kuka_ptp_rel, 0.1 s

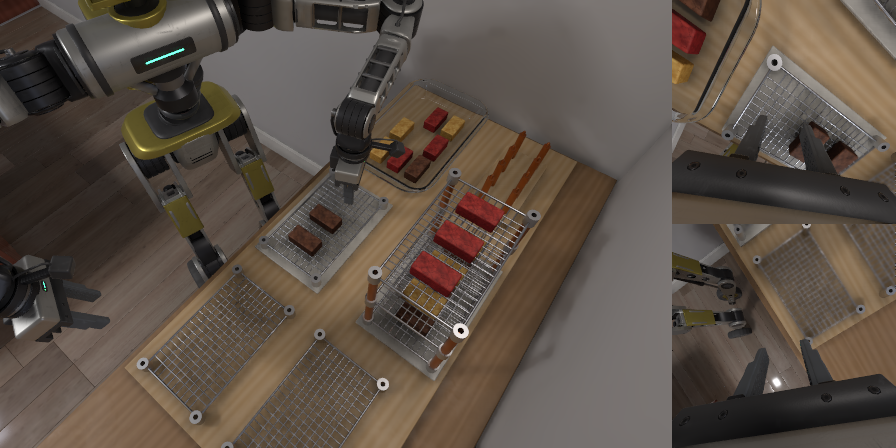R joints 115 69 -112 100 -64 79 -61, 428 -301 205, 1 34 -94, 100 -4 0, 42. L joints 84 55 -92 112 -95 85 99, 405 221 103, 0 -1 -100, 66 -76 0, 45. Torso joints 395. Base. Camera 840 -101 828, -44 28 -85, 56 83 -1

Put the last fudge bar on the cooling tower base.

L: PTP_REL {A1 -0.29, A2 1.93, A3 0.18, A4 -0.07, A5 -0.02, A6 -0.24, A7 1.75}
